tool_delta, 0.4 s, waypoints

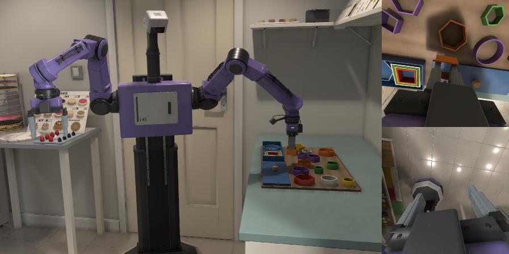R -492 280 1302, 0 100 0, -99 0 -14, 94. L 453 468 1727, 1 100 -1, -20 -1 -98, 20. Camera 1344, 0 20 98, 100 2 0

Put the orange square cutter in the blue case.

R500500500 L435417503501499497505
